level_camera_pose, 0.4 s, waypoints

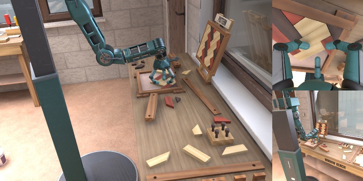R 91 646 1238, 3 100 -5, -19 -5 -98, 49, tips 0 -33 137, 28 16 137, -29 17 138. Base. Camera 1479, -5 48 88, 100 10 0
R523662560503600495481495402049t500500500i500500500m500500500 B500500500

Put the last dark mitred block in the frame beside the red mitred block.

R518651571503600495491496401051t500499501i501501501m500500501
